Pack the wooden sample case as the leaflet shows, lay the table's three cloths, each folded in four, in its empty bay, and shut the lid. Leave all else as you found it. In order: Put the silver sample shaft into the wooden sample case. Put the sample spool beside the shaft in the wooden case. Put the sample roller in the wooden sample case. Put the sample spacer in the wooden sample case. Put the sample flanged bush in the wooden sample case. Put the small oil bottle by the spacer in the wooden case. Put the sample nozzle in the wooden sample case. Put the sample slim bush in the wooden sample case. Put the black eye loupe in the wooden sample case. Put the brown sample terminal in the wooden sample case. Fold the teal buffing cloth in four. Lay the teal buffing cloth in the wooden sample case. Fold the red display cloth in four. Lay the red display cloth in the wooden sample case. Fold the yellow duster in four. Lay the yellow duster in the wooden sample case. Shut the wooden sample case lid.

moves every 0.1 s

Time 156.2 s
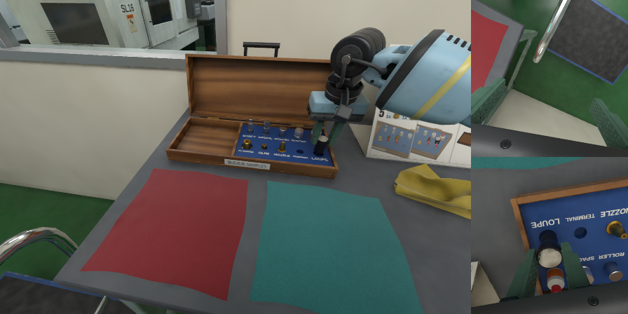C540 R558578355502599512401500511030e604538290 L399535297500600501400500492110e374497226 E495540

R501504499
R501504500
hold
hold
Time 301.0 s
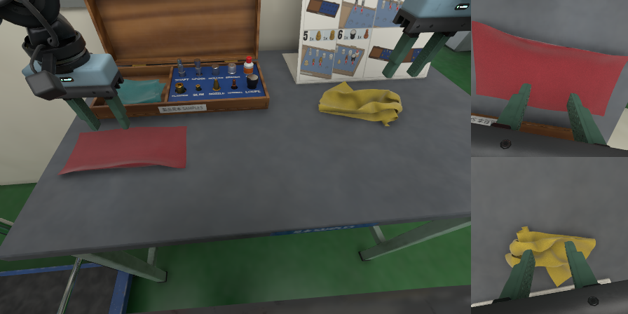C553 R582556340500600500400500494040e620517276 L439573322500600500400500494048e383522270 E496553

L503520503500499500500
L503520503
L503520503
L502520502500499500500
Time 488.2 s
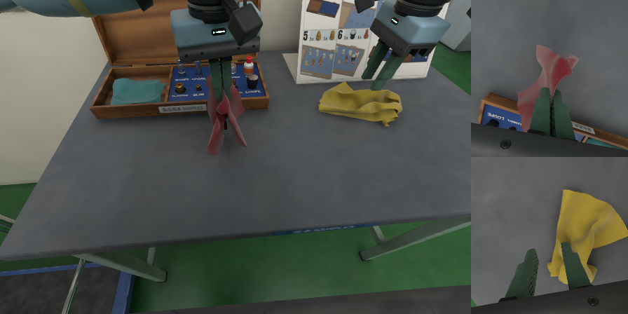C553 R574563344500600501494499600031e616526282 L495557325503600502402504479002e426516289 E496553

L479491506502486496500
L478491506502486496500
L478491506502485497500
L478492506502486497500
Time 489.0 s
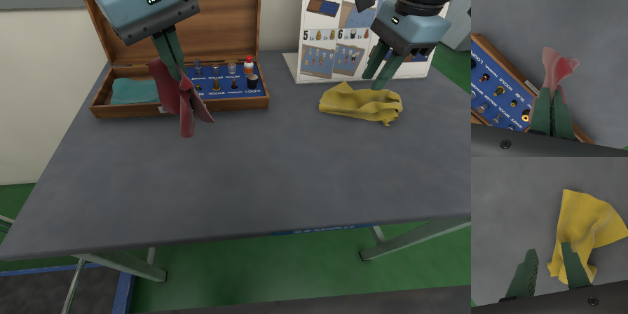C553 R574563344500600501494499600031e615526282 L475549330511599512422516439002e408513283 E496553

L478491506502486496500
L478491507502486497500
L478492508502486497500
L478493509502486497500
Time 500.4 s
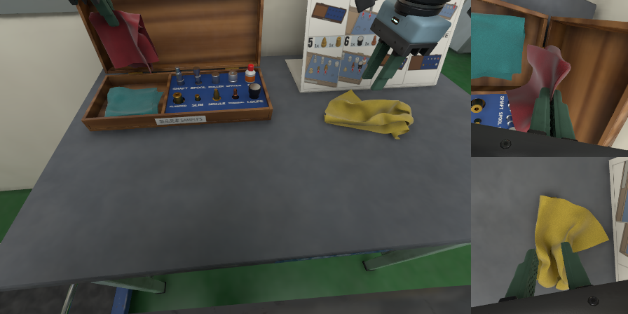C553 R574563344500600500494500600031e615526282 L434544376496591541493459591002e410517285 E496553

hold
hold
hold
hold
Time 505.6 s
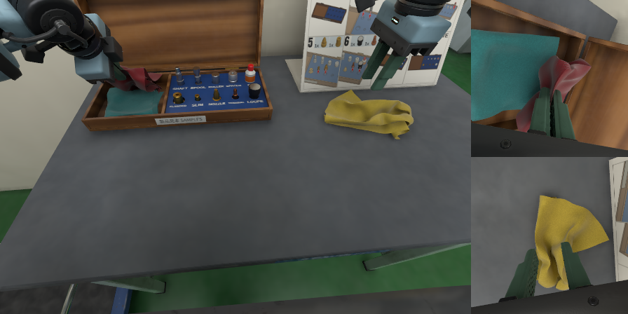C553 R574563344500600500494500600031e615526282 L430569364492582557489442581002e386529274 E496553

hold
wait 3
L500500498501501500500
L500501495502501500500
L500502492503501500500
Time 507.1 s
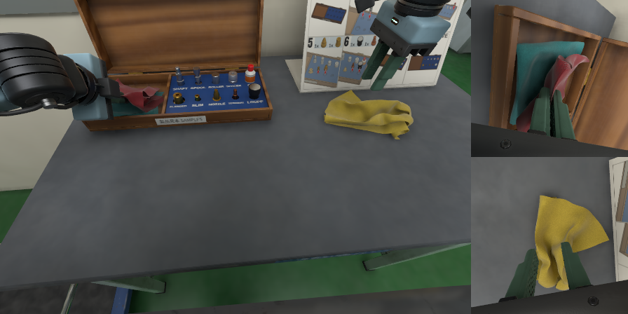C553 R574563344500600500494500600031e615526282 L431576349495569572494428569002e374534263 E496553

L501509492504500500500
L501508497
L500507499
hold
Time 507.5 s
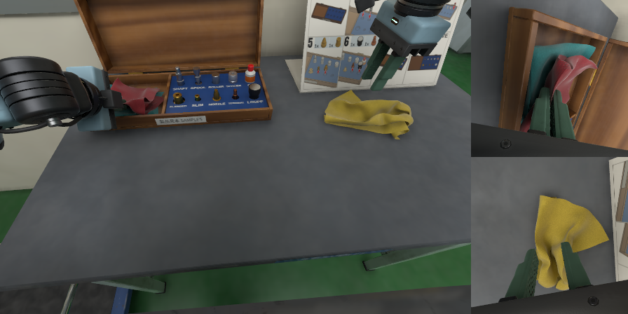C553 R574563344500600500494500600031e615526282 L432579348495567574495426567002e373536262 E496553

hold
hold
L500500501500499501500
L499500502500498501500
L499500502501498500500
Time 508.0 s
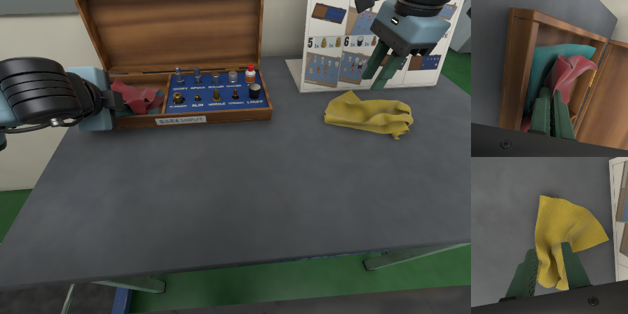C553 R574563344500600500494500600031e615526282 L431579348493567574494426567002e373536263 E496553

L500500502501497500500
L500500502501496500500
L499500503501495500500
L498500503501494501500
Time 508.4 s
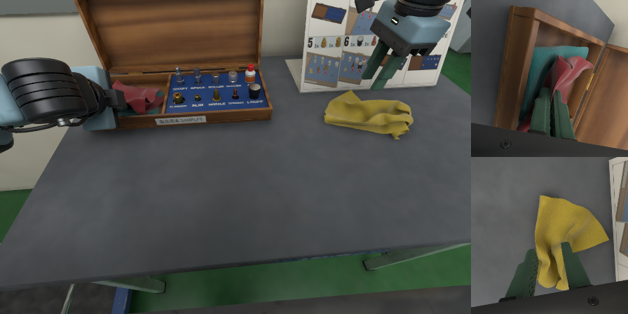C553 R574563344500600500494500600031e615526282 L431579349489566574490425565002e375537264 E496553

L499500504501494501500e505508507
L499500504501494500500e507510508
L498501503501494500500e505509506
L499500504501494500500e505510506
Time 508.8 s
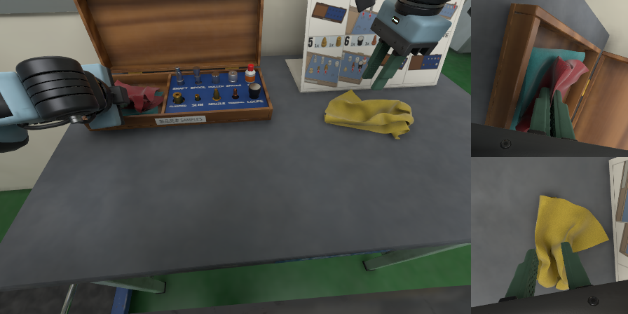C553 R574563344500600500494500600031e615526282 L430578351482565574485424563002e377539267 E496553

L499501503501494500500e507514507
L499500503501495501500e505512505
L498500502501496501500
L499500502e504508503
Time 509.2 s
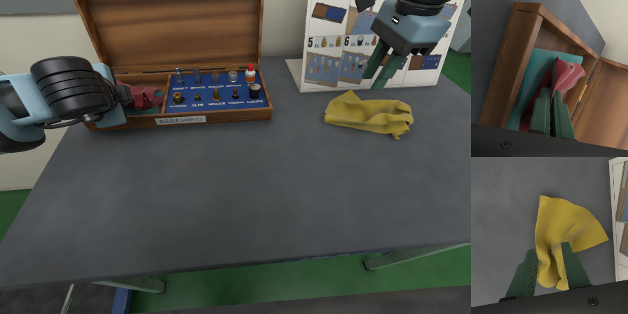C553 R574563344500600500494500600031e615526282 L430579352477564573481423562002e379544269 E496553

L500500501500498500500e501507501
L500501500
hold
hold
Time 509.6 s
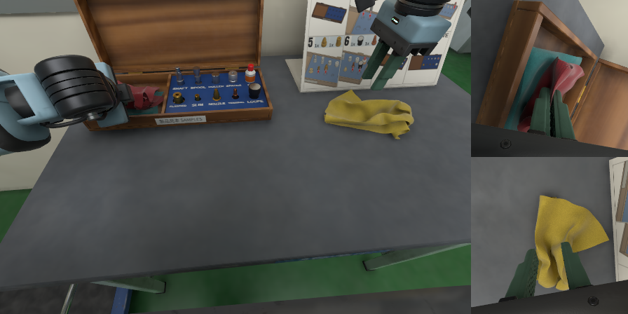C553 R574563344500600500494500600031e615526282 L430579352475564572480423561002e380546270 E496553

hold
hold
L500497502499501499500
L500494503498501499500
L500490505497501499500
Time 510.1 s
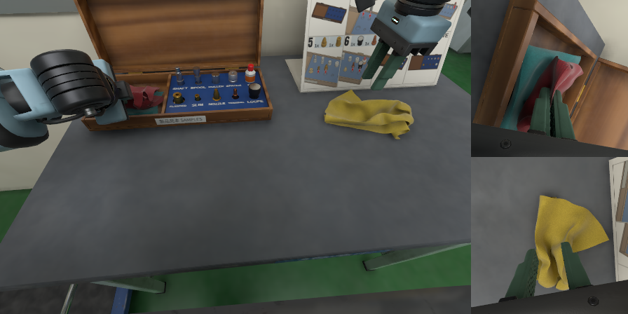C553 R574563344500600500494500600031e615526282 L430578353476566572480424562002e380545270 E496553

L500487507495502499500
L500483509493503498500
L500480510492504497500
L500478512492504497500
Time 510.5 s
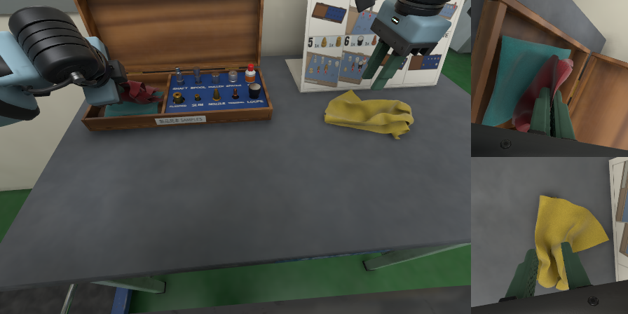C553 R574563344500600500494500600031e615526282 L430571356481573566480431570002e382541272 E496553

L500478512492504497500
L500477513492504497500
L500478515492503498500
L500479516492502498500
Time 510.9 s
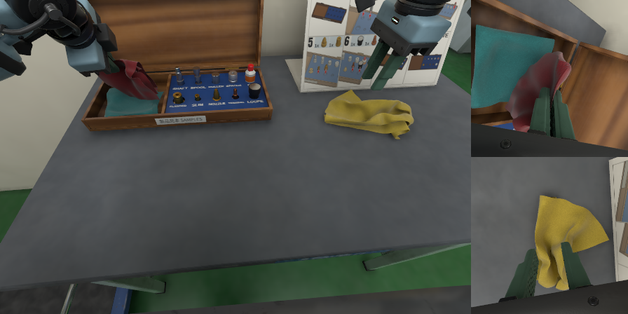C553 R574563344500600500494500600031e615526282 L430562361487580558482440578002e387536276 E496553

L500480517493501499500
L500480518494501499500
L500481519494501499500
L500482519494501499500
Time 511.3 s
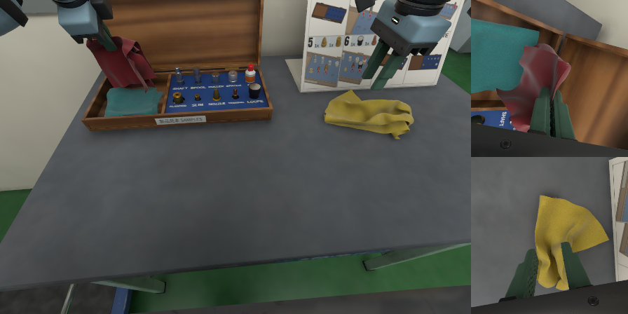C553 R574563344500600500494500600031e615526282 L430553370490587549482450585002e396530282 E496553

L500483518494501499500
L501485514495501499500
L500487512497500499500
L500491509498500500500
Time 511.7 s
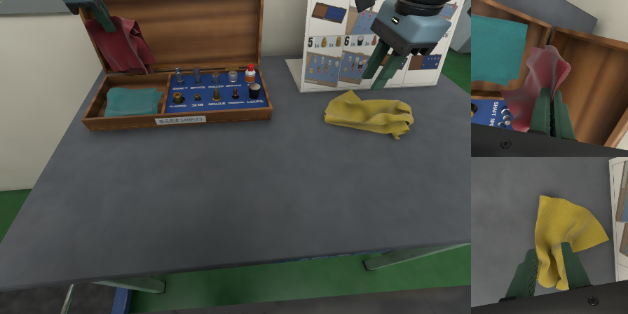C553 R574563344500600500494500600031e615526282 L430547376492591542483458589002e408524286 E496553

L500494506498500500500
hold
hold
hold
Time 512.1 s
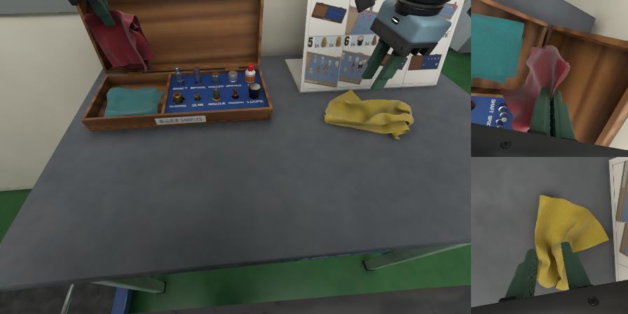C553 R574563344500600500494500600031e615526282 L430545378493591540483459590002e412522287 E496553

hold
hold
hold
hold
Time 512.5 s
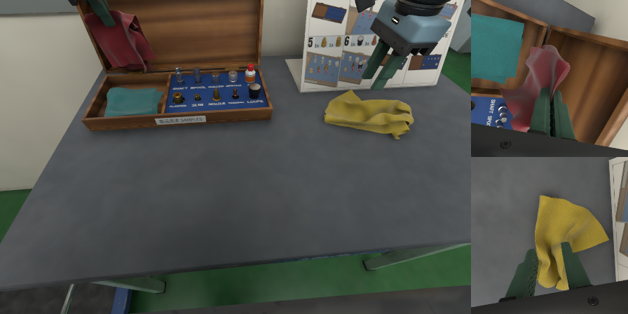C553 R574563344500600500494500600031e615526282 L430545378492591540483459590002e412522287 E496553

hold
hold
hold
hold
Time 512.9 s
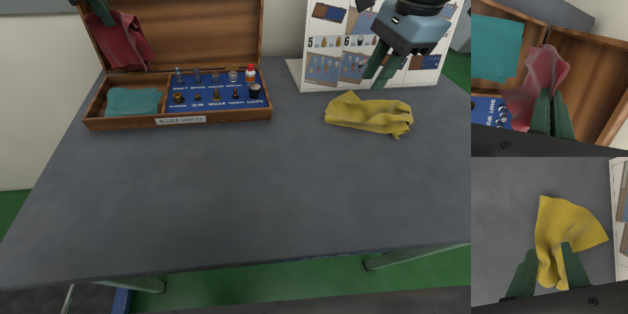C553 R574563344500600500494500600031e615526282 L430545378492591540483459590002e412522287 E496553

hold
hold
hold
hold
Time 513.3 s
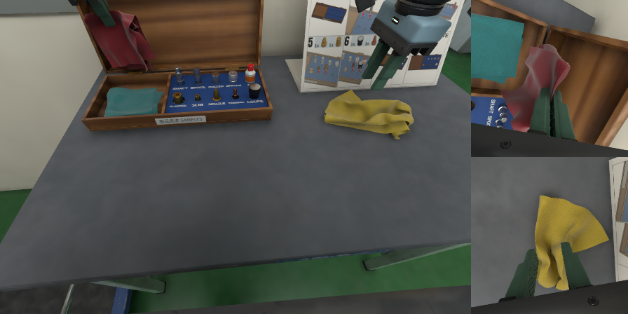C553 R574563344500600500494500600031e615526282 L430545378492591540483459590002e412522287 E496553

hold
hold
hold
hold
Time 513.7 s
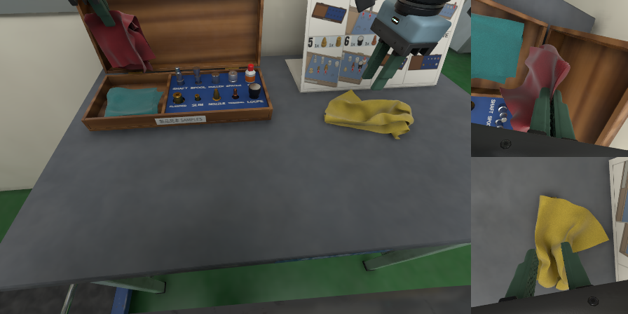C553 R574563344500600500494500600031e615526282 L430545378492591540483459590002e412522287 E496553

L501500500499502500500
L501500499499504501500
L502500499498505502500
L503500498498507503500
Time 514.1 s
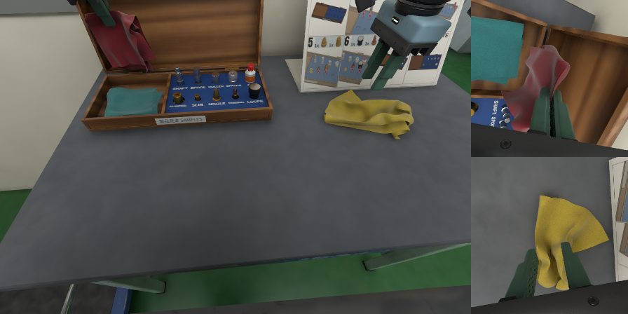C553 R574563344500600500494500600031e615526282 L431545377493592539488460591002e413522287 E496553

L505500497497510504500
L504500496496512505500
L505501496496513506500
L506501496496513506500
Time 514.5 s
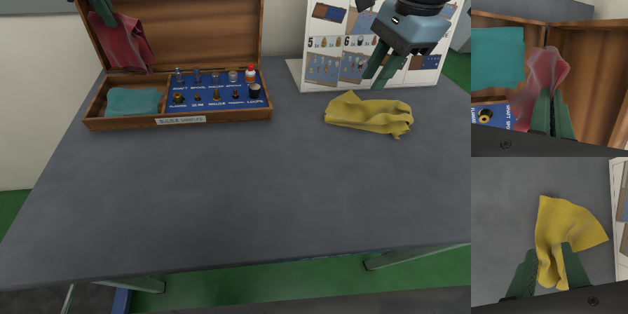C553 R574563344500600500494500600031e615526282 L432545376493593536503464593002e415521288 E496553

L506501496496514505500
L505501496496514505500
L505501496496513506500
L505501496496513506500
